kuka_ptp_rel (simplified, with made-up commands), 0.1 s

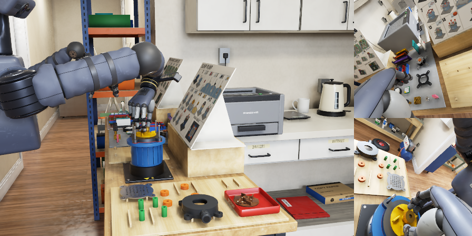R joints 105 9 -108 74 125 -115 -154, 474 -79 172, -4 -1 -100, -80 -59 4, 30, tips 15 24 124, 24 69 126, 6 69 126, -10 40 66, -22 39 60. L joints 66 71 -41 126 70 -91 47, 471 306 239, 0 0 -100, -100 0 0, 96, tips 15 12 123, 21 -106 124, 4 -106 125, -13 -107 122, -28 -104 102. Torso joints 635. Base. Camera -62 -1149 446, 52 83 -20, 85 -53 -1

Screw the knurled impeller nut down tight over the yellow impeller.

R: PTP_REL {A1 -0.03, A2 0.03, A3 0.02, A4 0.05, A5 -0.19, A6 0.12, A7 -0.48}
R: GRIP(30.3)
L: PTP_REL {A1 0.01, A2 0.00, A3 0.01, A4 -0.07, A5 0.03, A6 0.01, A7 -0.06}
